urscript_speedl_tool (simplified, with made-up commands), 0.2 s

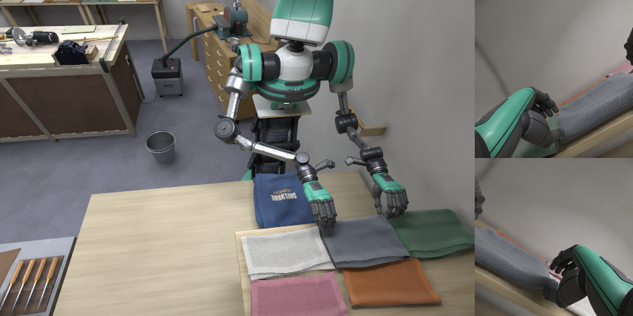R 317 727 339, 18 70 -69, 9 -71 -70, 35, tips 15 22 125, 21 72 125, 4 72 125, -13 72 122, -27 74 109. L 525 722 368, 0 70 -72, -9 71 69, 30, tips 15 -24 125, 21 -69 126, 4 -69 125, -13 -70 121, -28 -72 110. Base. Camera 1126, 2 77 64, 100 -2 0

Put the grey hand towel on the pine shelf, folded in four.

right: speedl(in_tool([0.003, -0.002, -0.028, 0.06, 0.01, 0.03]), a=5)
right: rq_move(149)
right: set_thumb([0.002, -0.002, 0.000])
right: set_index([0.000, 0.006, 0.000])
right: set_middle([0.000, 0.006, 0.000])
right: set_ring([0.000, 0.002, 0.000])
right: set_little([-0.001, 0.005, 0.000])
left: speedl(in_tool([0.001, 0.004, -0.027, -0.06, 0.00, -0.01]), a=5)
left: rq_move(155)
left: set_thumb([-0.002, 0.010, 0.001])
left: set_index([0.000, -0.013, 0.000])
left: set_middle([0.000, -0.011, 0.000])
left: set_ring([0.000, -0.009, 0.001])
left: set_little([0.000, -0.011, 0.000])
set_base([0.000, 0.000, 0.00])
